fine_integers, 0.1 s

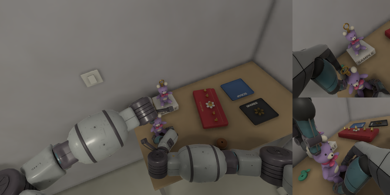R 565 352 18, 55 45 -71, 64 -77 1, 38, tips 23 18 153, 22 99 154, 9 55 79. L 585 395 142, 0 -1 -100, -92 -38 0, 10, tips 22 -35 153, 24 -76 155, 9 -54 93. Base. Camera 128 224 872, 61 22 -76, 15 -98 -16
56514,35203,1831,-25256,-9193,-10512,3839,2271,1833,15311,2152,9897,15443,867,5528,7864,58542,39537,14193,26074,-17394,67,979,2151,-3517,15306,2382,-7636,15512,880,-5437,9261,0,0,0

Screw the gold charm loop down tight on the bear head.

56550,35223,1689,-25263,-9188,-10488,2324,2269,4033,14956,2320,7779,15155,870,5537,7863,58571,39563,14216,26077,-17394,70,385,2151,-3917,15306,2482,-7036,15512,876,-5435,9232,-1,-10,-1
